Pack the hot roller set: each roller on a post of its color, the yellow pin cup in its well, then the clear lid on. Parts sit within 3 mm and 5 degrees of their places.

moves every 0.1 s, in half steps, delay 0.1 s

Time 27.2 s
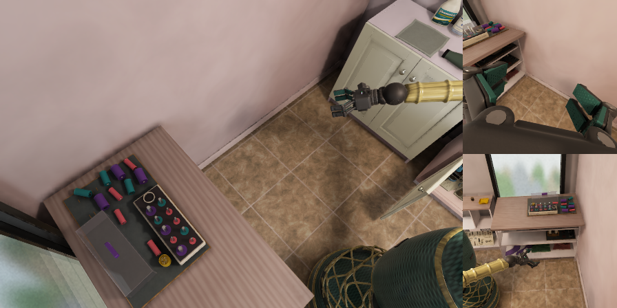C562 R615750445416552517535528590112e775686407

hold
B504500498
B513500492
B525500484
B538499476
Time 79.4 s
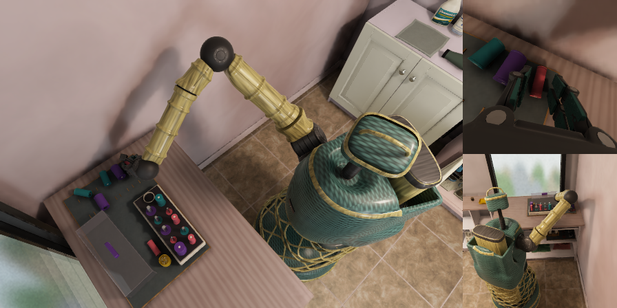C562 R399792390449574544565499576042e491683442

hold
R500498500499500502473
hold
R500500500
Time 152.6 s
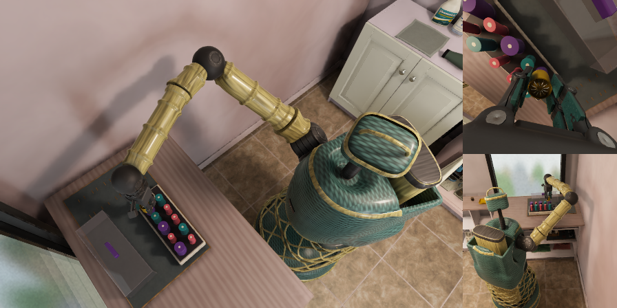C562 R427759339500600500402500522036e485692446

R486510562500478500500
R490524539501486498500
R494536519503492500500
R499544504
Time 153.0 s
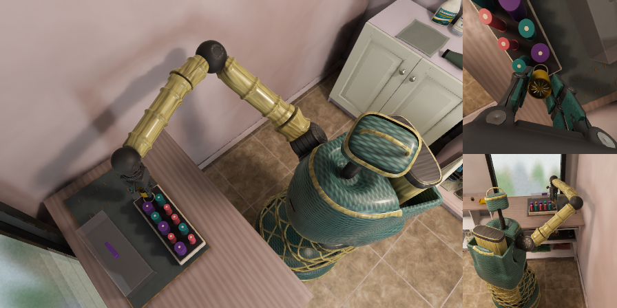C562 R424763352500600500400500507036e485696454

R500546500
R500544500
R500534500
R501522498
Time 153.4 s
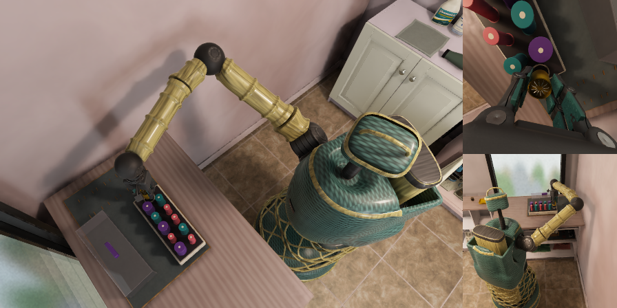C562 R424773352500600501400500506036e483700454

R501510498
hold
hold
hold
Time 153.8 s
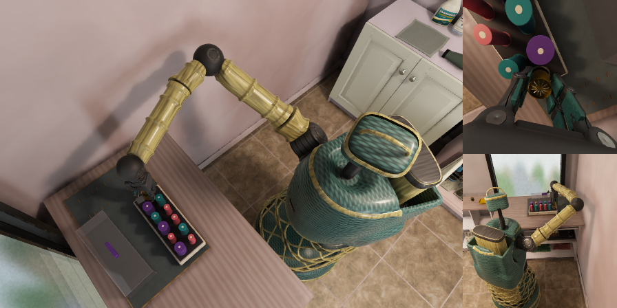C562 R424775352500600501400500506036e483700454

hold
R501500498
R501504498
R500508497
R500510497
R498510499
R500510500
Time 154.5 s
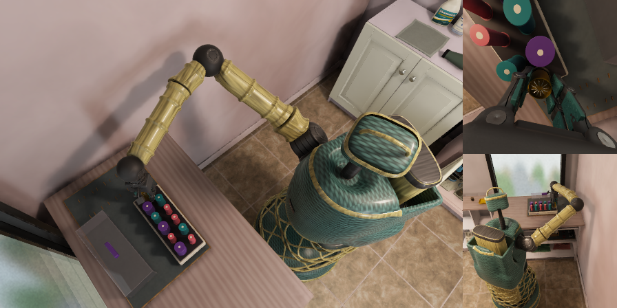C562 R424777351500600501400500506036e483701454

R500510500
R501510498
R501510498
R500506500
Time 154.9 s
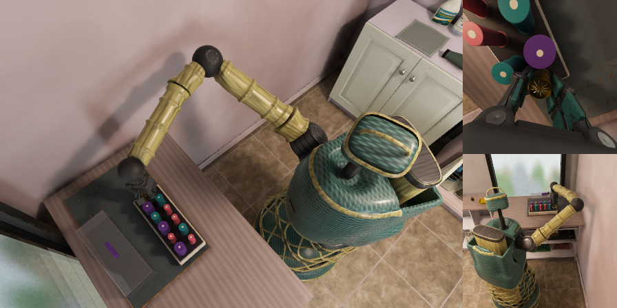C562 R424779351500600501400500506036e482702454

hold
hold
R500500500
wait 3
R500500500500500500510
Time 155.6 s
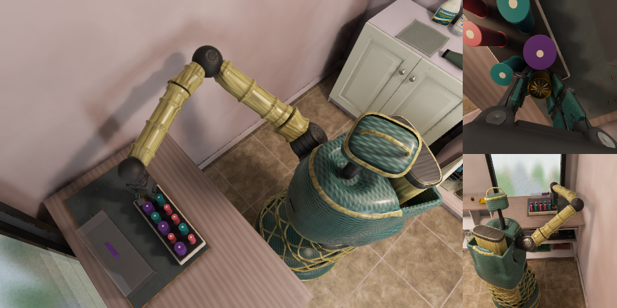C562 R424779351500600501400500506036e482702454

R500500500500500500506
hold
hold
hold
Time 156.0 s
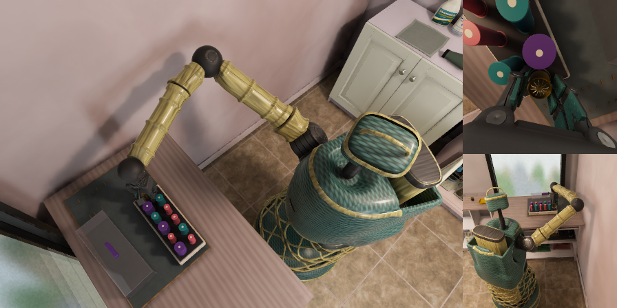C562 R424779351500600501400500506042e482702454

R501492498
R500482500
R500466500
R501454498
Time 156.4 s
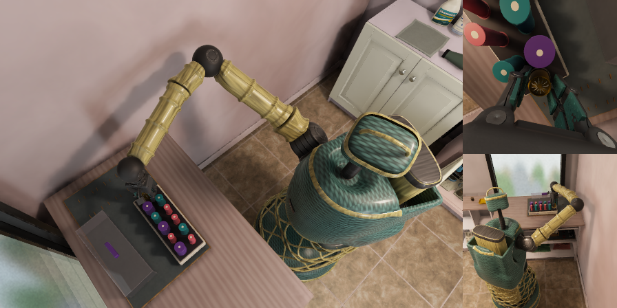C562 R424776352500600501400500506042e483700454

R498448493500496500500
R493452484503492500500
R483462464506484502500
R476474448510476503500
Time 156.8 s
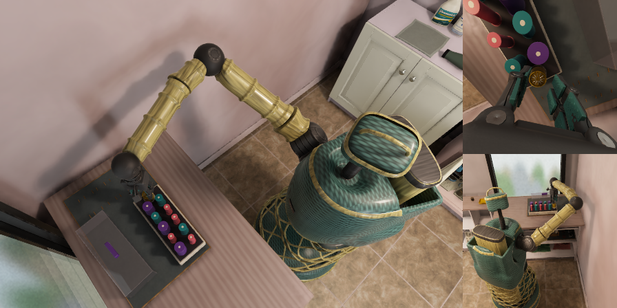C562 R422765348499600502400499500042e483697449

R469486437513472506500
R466496429515468507490
R466500426515466507500
R464500428515466507500
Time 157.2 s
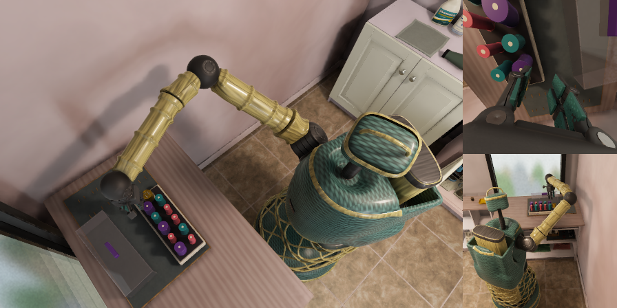C562 R415763333493599512403496476032e478695429

R464500428513466506500
R464500428513466506500
R466500429515468507500
R466500429515468507500
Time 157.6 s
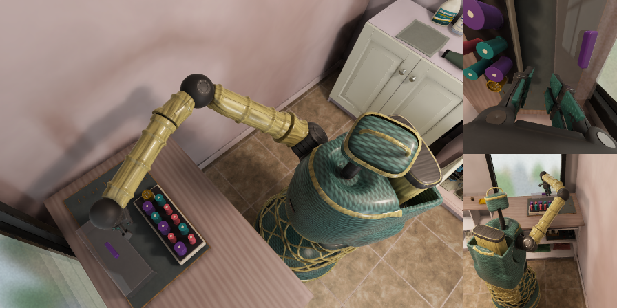C562 R407763317485597520412497452032e475697409

R466498429515466507500
R466500429513466506500
R471504441510474506500
R478506458509480505500
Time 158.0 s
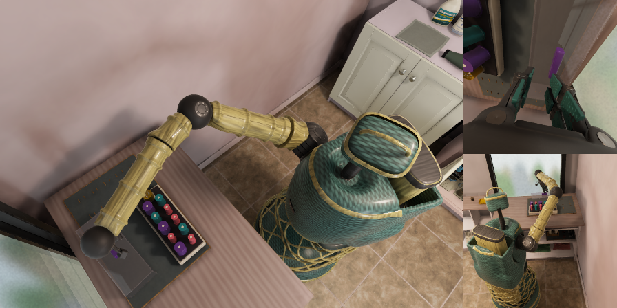C562 R400763302477594525426500433032e474700391

R488508477505488504500
R495510490
hold
R500500500500498500500
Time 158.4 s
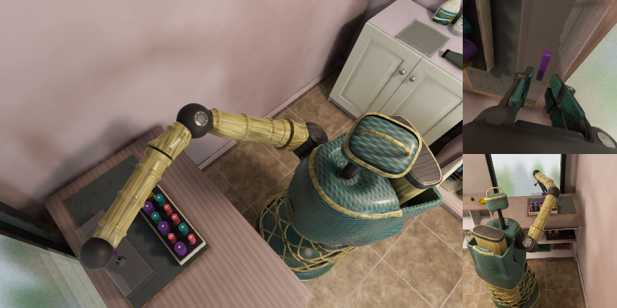C562 R398765299474593526430500429032e474701387

hold
hold
R502508501502502501500
R502518501
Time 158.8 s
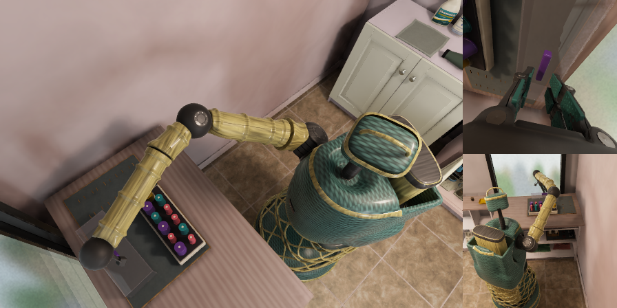C562 R398766299474593526430500429032e474701387

R501530498
R500534500
R500530500
R502522501
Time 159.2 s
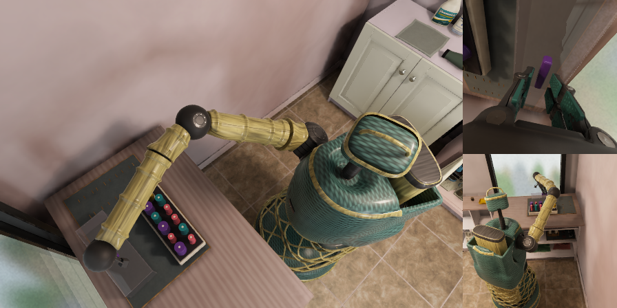C562 R398772299473593527430500429032e472704387

hold
R500502500
hold
R501500498500500500475
hold
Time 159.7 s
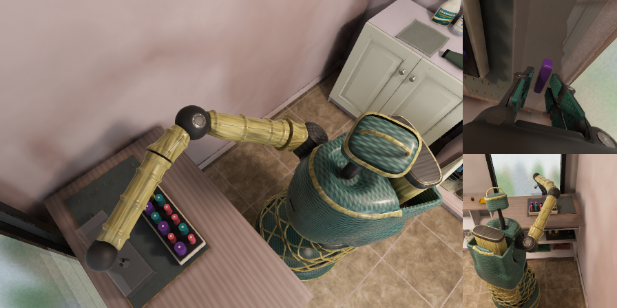C562 R398774299473593527430500429032e472704387

R500500500
hold
hold
hold
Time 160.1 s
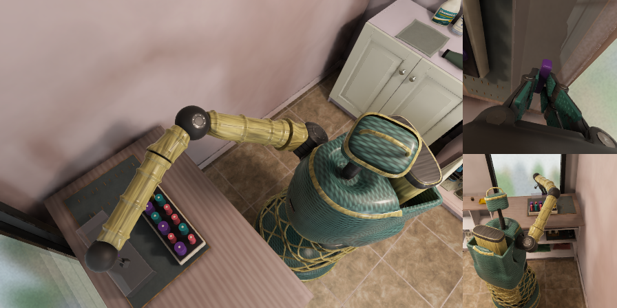C562 R398774299474593527430500429015e472704387

R500500500
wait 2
R500492500
R500480500
R500462500
R503448500
R504436501
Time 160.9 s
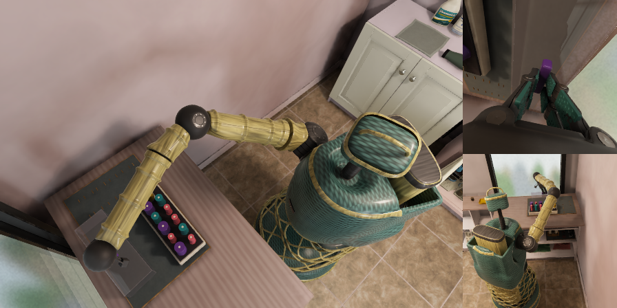C562 R398769299474593527430500429015e473702387

R509430505
R527426515
R545428528499502502500
R563432540500504500500
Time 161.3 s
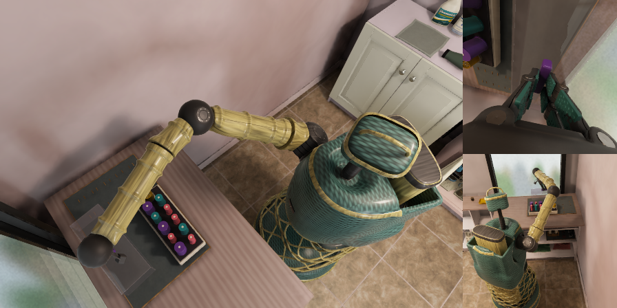C562 R403752303473593526429500429015e477694392

R576438549500504500500
R581452550
R582464552501504498500
R584478553
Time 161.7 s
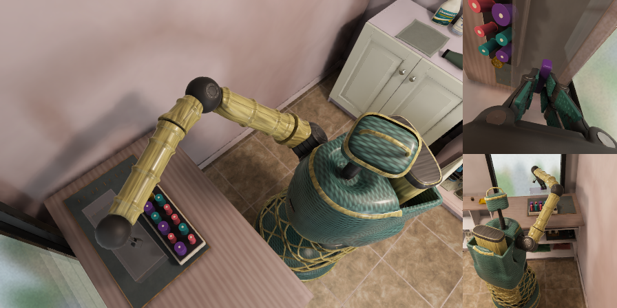C562 R420742314473592527428499431015e484683408

R582492552500504497500
R582498552498504499500
R576504549
R563518538501504498500
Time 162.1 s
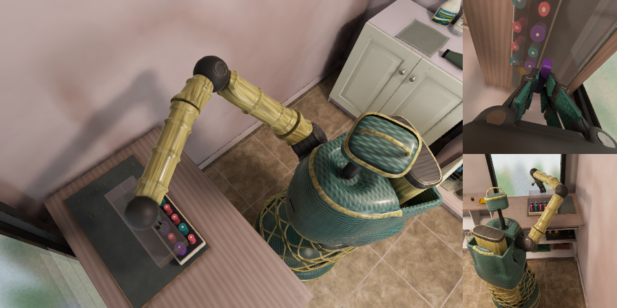C562 R436741324473593527426499432015e489678424

R546532526
R522546514
R509552505
R503552500
